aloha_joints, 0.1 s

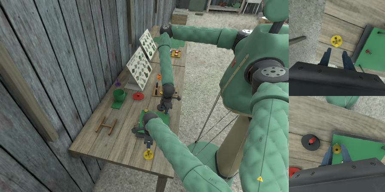R joints 90 17 -123 120 72 -62 -101, 512 59 83, 0 0 -100, -47 89 0, 27. L joints 70 74 -93 125 72 -74 58, 566 396 140, 0 -1 -100, 9 -100 1, 36. Torso joints 810. Base. Camera 484 890 944, 17 -73 -66, -97 -24 2
[1.218, 1.300, -1.623, 2.178, 1.255, -1.299, 1.017, 0.33, 1.569, 0.299, -2.139, 2.088, 1.255, -1.085, -1.756, 0.24, 0.810, 0.000, 0.000, 0.000]

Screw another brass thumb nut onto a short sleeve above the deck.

[1.218, 1.300, -1.623, 2.179, 1.255, -1.299, 1.017, 0.33, 1.561, 0.298, -2.144, 2.082, 1.245, -1.082, -1.754, 0.00, 0.810, 0.000, 0.000, 0.000]
